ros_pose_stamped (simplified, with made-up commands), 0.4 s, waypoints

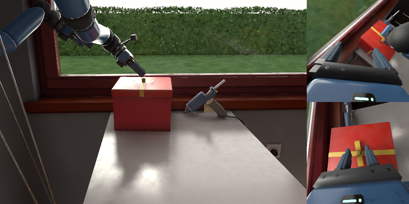R 623 69 233, 55 -45 -71, -63 -78 0, 42. L 478 289 352, 76 -12 -64, -16 -99 0, 94. Camera -163 -833 466, 66 69 -30, 73 -69 0
right_pose: {position: {x: 0.6225, y: 0.0695, z: 0.2329}, orientation: {x: 0.871, y: -0.308, z: 0.361, w: 0.128}}
right_gripper: {position: 0.0420}
left_pose: {position: {x: 0.4780, y: 0.2889, z: 0.3518}, orientation: {x: 0.903, y: -0.073, z: 0.422, w: 0.034}}
left_gripper: {position: 0.0940}

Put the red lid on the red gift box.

right_pose: {position: {x: 0.5693, y: 0.0412, z: 0.2729}, orientation: {x: 0.870, y: -0.309, z: 0.362, w: 0.129}}
left_pose: {position: {x: 0.4782, y: 0.2880, z: 0.3524}, orientation: {x: 0.903, y: -0.073, z: 0.422, w: 0.034}}
